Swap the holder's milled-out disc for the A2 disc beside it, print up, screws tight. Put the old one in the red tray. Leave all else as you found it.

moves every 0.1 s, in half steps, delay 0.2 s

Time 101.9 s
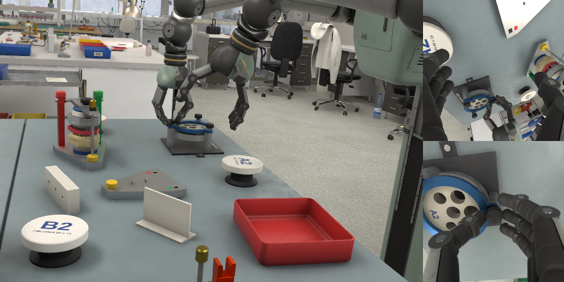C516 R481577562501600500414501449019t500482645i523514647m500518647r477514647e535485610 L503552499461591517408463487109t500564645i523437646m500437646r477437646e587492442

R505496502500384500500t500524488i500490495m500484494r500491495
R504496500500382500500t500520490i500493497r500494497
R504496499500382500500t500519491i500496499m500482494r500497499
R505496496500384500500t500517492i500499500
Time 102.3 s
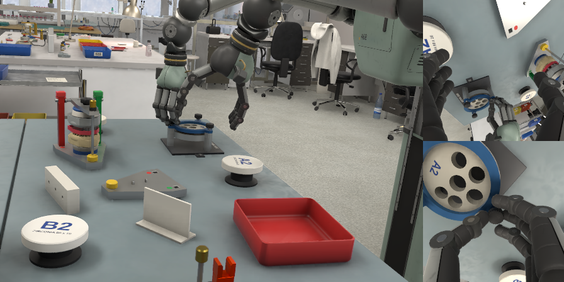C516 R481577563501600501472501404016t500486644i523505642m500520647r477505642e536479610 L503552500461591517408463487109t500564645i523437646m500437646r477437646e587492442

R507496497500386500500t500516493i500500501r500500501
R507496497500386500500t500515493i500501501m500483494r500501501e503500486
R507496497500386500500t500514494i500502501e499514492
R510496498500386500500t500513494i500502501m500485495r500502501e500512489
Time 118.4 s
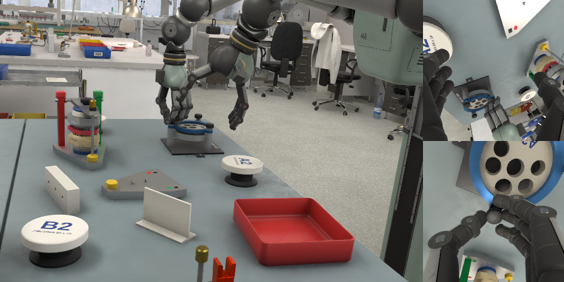C516 R481576562501600501586499449017t500483645i523509645m500517647r477509645e537476608 L503552499461591518408463487109t500564645i523437646m500437646r477437646e587492442

R507498502500386500500e502504493
R507498502500386500500t500506498m500494498r500502501e500510494
R507498502500384500500i500501500e500510494
R507498502500386500500t500506498e502504493
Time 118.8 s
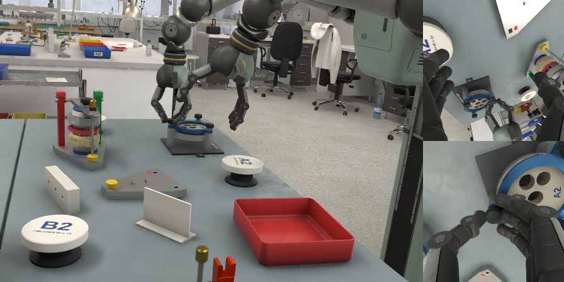C516 R481576562501600501590499544017t500482645i523511645m500517647r477511646e537476608 L503552499461591518408463487109t500564645i523437646m500437646r477437646e587492442

R507498502500386500500i500501500e502506493
R507498502500386500500e500506496
R505498502500386500500e500506496
R505498502500384500500e500506496
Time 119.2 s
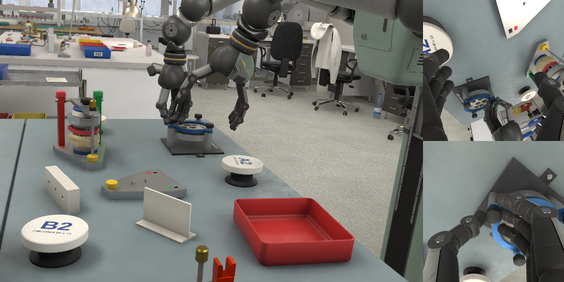C516 R481576562501600501535499593017t500482645i523512645m500517647r477512646e537476608 L503552499461591518408463487109t500564645i523437646m500437646r477437646e587492442

R505498502500384500500e500506496
R505498502500384500500
R505498502500384500500t500506498i500499500m500492498r500499500
R505498502500390500500e506488489
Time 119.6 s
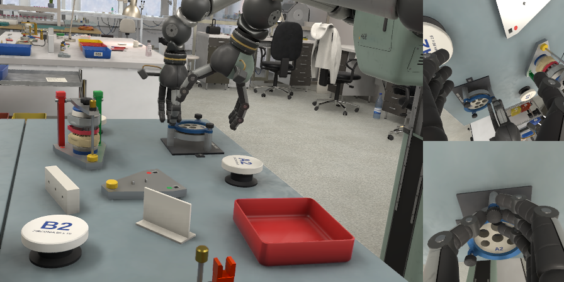C516 R481576562501600501451500587017t500483645i523512645m500518647r477512646e537475608 L503552499461591518408463487109t500564645i523437646m500437646r477437646e587492442

R505498502498430501500
R505498502498472501500
R503498503t500503499i500501500m500492497r500501500
Rt500502499m500493497
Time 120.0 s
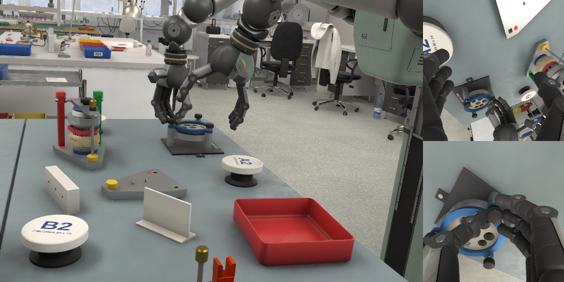C516 R481576562501600500413500549017t500484645i523511645m500518648r477511646e538472607 L503552499461591518408463487109t500564645i523437646m500437646r477437646e587492442

Rm500494498
R503498503500504500500t500501500m500498500
R503498503500506500500t500501500i500499500m500500501r500499500
R503498503500512500500t500499500i500501500m500501500r500501500
R501500504500520500500
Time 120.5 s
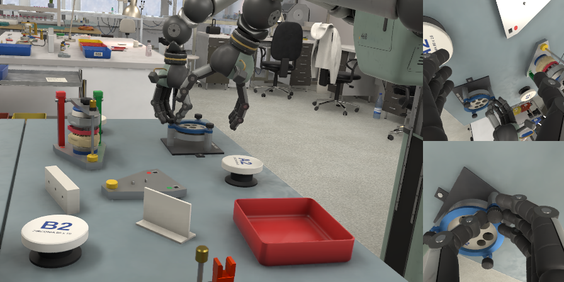C516 R481576562501600500414500551019t500483645i523512645m500519648r477512646e538472607 L503552499461591518408463487109t500564645i523437646m500437646r477437646e587492442

R500500504500542500500t500498500i500502500m500501500r500502500
R501498502501568502500t500497500i500503500m500503500r500503500
R501498502499592503500t500493499i500508500m500505499r500508500e492538501
R501500504498608501500t500493500i500508501m500503499r500509501
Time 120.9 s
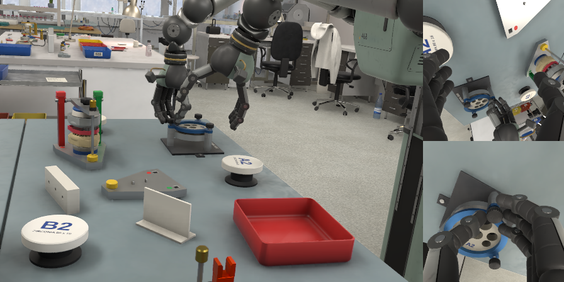C516 R481576562501600501428500570021t500481645i523513645m500520648r477513646e538474608 L503552499461591517408463487109t500564645i523437646m500437646r477437646e587492442

R502500506499614498500t500496500i500507501
R504498505500614500500i500504501m500500499
R505498502500614500500
R503498503500614500500m500499500
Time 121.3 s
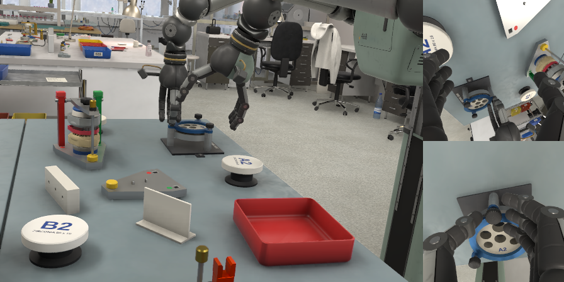C516 R481576562501600501501499600030t500476645i523521646m500524647r477521647e536481609 L503552500461591517408463487109t500564645i523437646m500437646r477437646e587492442

R503500503498614501500i500501500
R503498503498614501500e502514493
R504498505500614500500e502500489
R503496503500614500500e503500486
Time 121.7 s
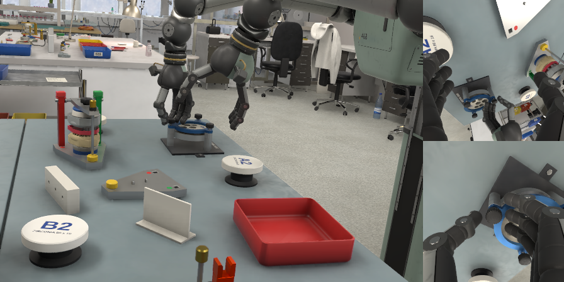C516 R481576562501600500576499564030t500476645i523522647m500523647r477522647e535486610 L503552499461591518408463487109t500564645i523437646m500437646r477437646e587492442

R505498502500614500500e501510487
R505500502498616501500e503506492
R503500503498614501500e502506493
R501498504498614501500e503504490
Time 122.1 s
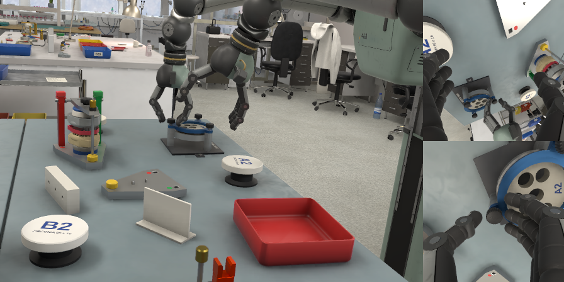C516 R481576562501600501596500473029t500476645i523523647m500523647r477522647e536485609 L503552499461591518408463487109t500564645i523437646m500437646r477437646e587492442

R505498502498616501500e505504490
R505498502498616501500e503504492
R506498504497616499500e503510492
R504498505497616499500e502508493
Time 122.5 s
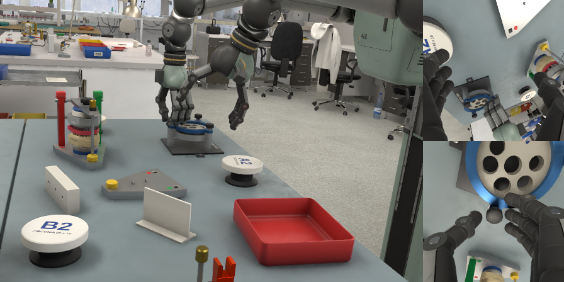C516 R481576562500600501552500415029t500476645i523523647m500523647r477522647e535485609 L503552500461591518408463487109t500564645i523437646m500437646r477437646e587492442

R501498504500616500500e500502489
R503498503500616500500e502500489
R505498502498614501500
R503498503498614501500e502510493
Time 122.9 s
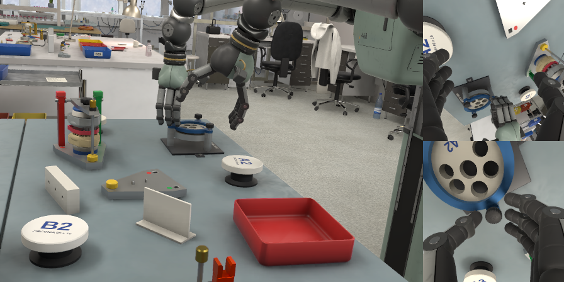C516 R481576562501600501467501405029t500476645i523523647m500523647r477522647e536485609 L503552500461591517408463487109t500564645i523437646m500437646r477437646e587492442

R504500505500614500500e500504489
R503496503500614500500e500500489
R503498503498616501500
R503498503498612501500
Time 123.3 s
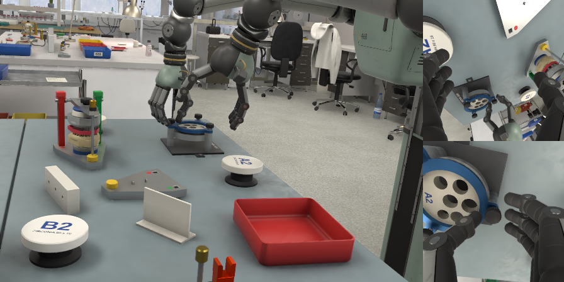C516 R481576562501600501407501462029t500476645i523523647m500523647r477522647e536486609 L503552499461591517408463487109t500564645i523437646m500437646r477437646e587492442

R504500505500572500500
R504500505500528500500
hold
hold
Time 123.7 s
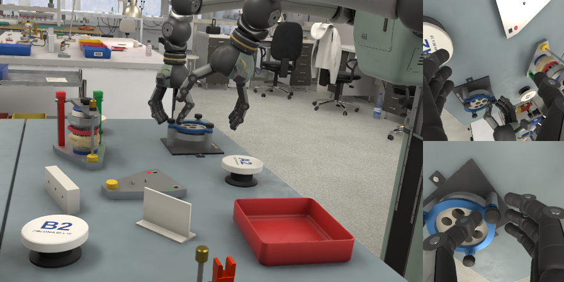C516 R481576562501600501404500526029t500476645i523523647m500523647r477522647e535489609 L503552500461591517408463487109t500564645i523437646m500437646r477437646e587492442

hold
hold
R506498504
hold
hold
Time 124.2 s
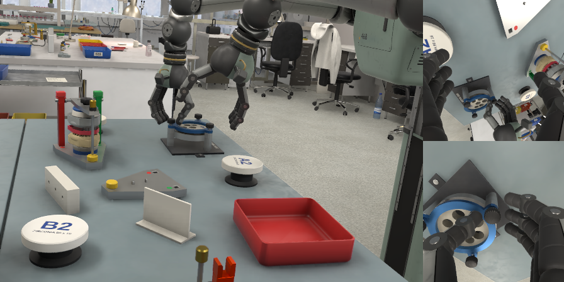C516 R481576562501600501404500526029t500476645i523523647m500523647r477522647e535489609 L503552499461591518408463487109t500564645i523437646m500437646r477437646e587492442

hold
R506500504500498500500t500503500i500497500m500496500r500496500
R506500504500494500500t500505500i500495500m500494500r500495500
R506498504500488500500r500494500
R504498505500478500500t500505500i500495500m500494500r500495500
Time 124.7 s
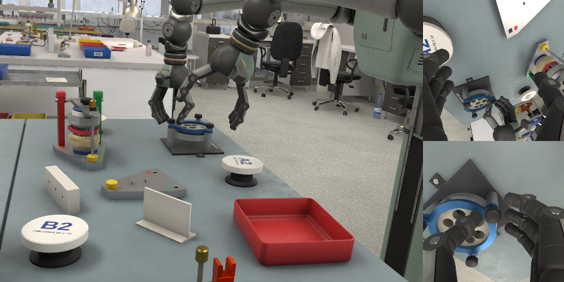C516 R481576562501600501403500525027t500477645i523521647m500521647r477521647e535489610 L503552499461591518408463487109t500564645i523437646m500437646r477437646e587492442

R503498503500454500500t500505500i500495500m500499500e500488494
R504498500500430500500t500505498i500498499m500496498r500497499
R505496502500408500500t500511495i500496498m500492497r500495498e506472489
R505498502499392498500t500515493i500494497m500489496r500493497
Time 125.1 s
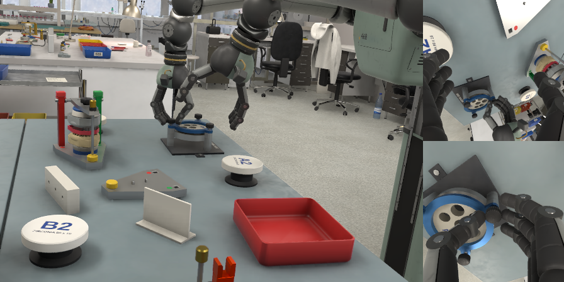C516 R481576562501600501400501499019t500481645i523516647m500518648r477515647e535486610 L503552500461591518408463487109t500564645i523437646m500437646r477437646e587492442

R505496502499388498500
R505496502500386500500t500514494i500495498m500486495r500495498
R504496500498384501500t500513495
R506496500500382500500i500498500
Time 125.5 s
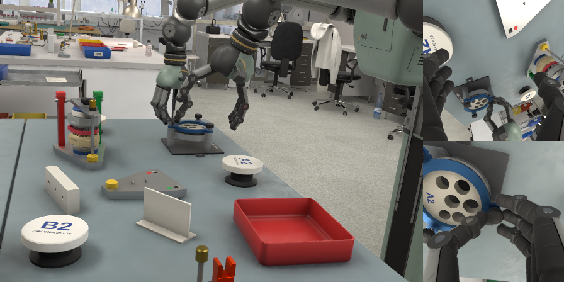C516 R481577562501600501430501428016t500485643i523510644m500518647r477509644e536480609 L503552500461591518408463487109t500564645i523437646m500437646r477437646e587492442

R506496500500386500500t500512495r500499500e506490487
R506496500500388500500t500511496m500486496e503502490
R508496499500384500500t500510496i500500501r500500501e501508491
R509496501500384500500t500510496i500501501m500487496r500501501e501508491
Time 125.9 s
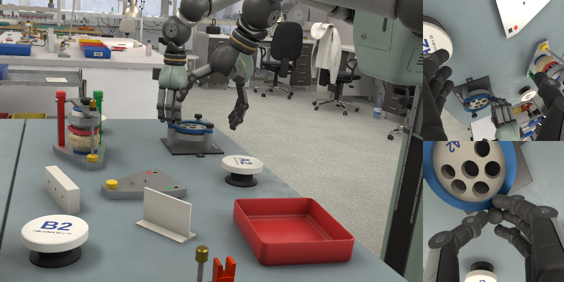C516 R481577562501600501520500402016t500485644i523508644m500518647r477507643e537476609 L503552499461591518408463487109t500564645i523437646m500437646r477437646e587492442

R509496501500384500500t500509497i500502501m500490497r500502501e501508491
R510496503500386500500t500507497i500502501m500491497r500502501e501508491
R510498503502386499500t500506498i500503501m500492498r500503501e501510491
R510498503500384500500t500506498i500503501m500493498e501508491
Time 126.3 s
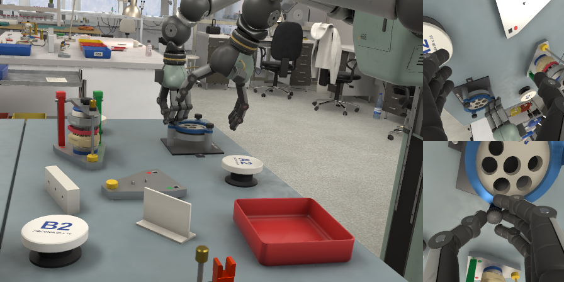C516 R481576562501600500582499443016t500483645i523509644m500517647r477508644e537476609 L503552499461591518408463487109t500564645i523437646m500437646r477437646e587492442

R508498503500386500500e500508494
R506498504500386500500e500510494
R506498504500386500500m500495498r500501500e501508491
R506498504500386500500e502504493
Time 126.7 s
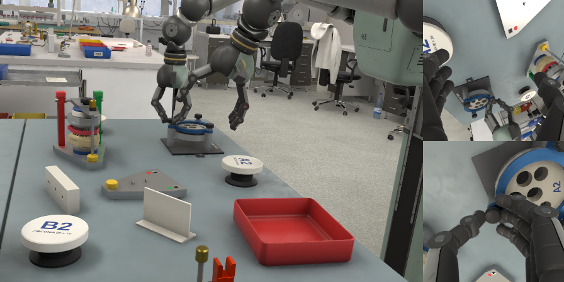C516 R481576562501600501597499526017t500481645i523512645m500516647r477510645e537476609 L503552499461591518408463487109t500564645i523437646m500437646r477437646e587492442

R506498504500384500500e502504493
R506498504501386502500e501506491
R506498504501386502500m500494498e500508494
R506498504500386500500e500508494
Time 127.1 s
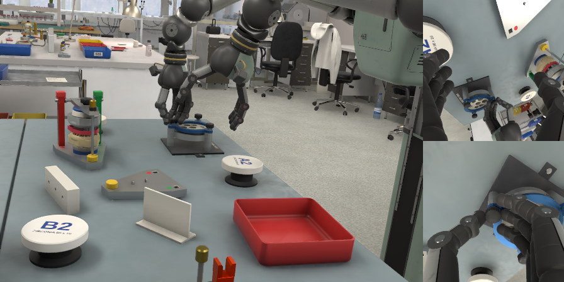C516 R481576562501600501533499595017t500482645i523512645m500517647r477511645e537476609 L503552499461591518408463487109t500564645i523437646m500437646r477437646e587492442

R506498504500386500500e501506491
R506498504500384500500
R506498504500386500500m500492498
R505498502500394500500
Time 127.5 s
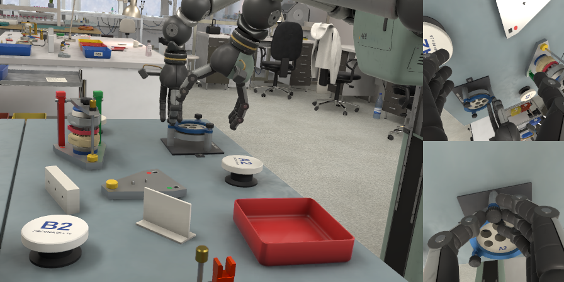C516 R481576562501600500459500591017t500483645i523512645m500517647r477511645e537475609 L503552499461591518408463487109t500564645i523437646m500437646r477437646e587492442

R505500502500432500500
R503498503
Rt500503499m500492497
hold
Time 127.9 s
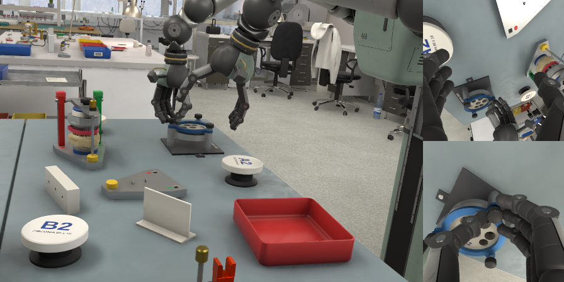C516 R481576562501600501414500550017t500484645i523512645m500519648r477511645e539471607 L503552499461591518408463487109t500564645i523437646m500437646r477437646e587492442

Rt500502499m500494498
R503500503500502500500t500501500m500498500
R503500503500506500500t500500499m500500501
R501498504501512502500t500499500i500501500m500501500r500501500
